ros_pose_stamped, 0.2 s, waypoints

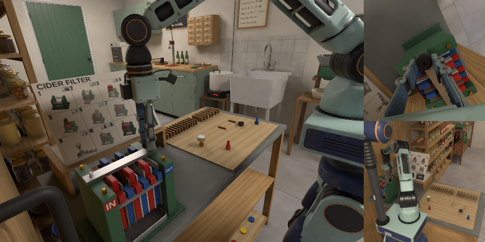R 417 440 232, 0 0 -100, -96 27 0, 34. Base. Camera -2 723 486, 65 -66 -38, -72 -69 -4
pose: {position: {x: 0.4169, y: 0.4399, z: 0.2316}, orientation: {x: -0.602, y: 0.798, z: 0.001, w: 0.003}}
gripper: {position: 0.0344}
base: {forward: 0.0000, left: 0.0000, turn_left: 0.000}

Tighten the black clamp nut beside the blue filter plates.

pose: {position: {x: 0.4169, y: 0.4399, z: 0.2326}, orientation: {x: -0.603, y: 0.798, z: 0.001, w: 0.003}}
gripper: {position: 0.0446}
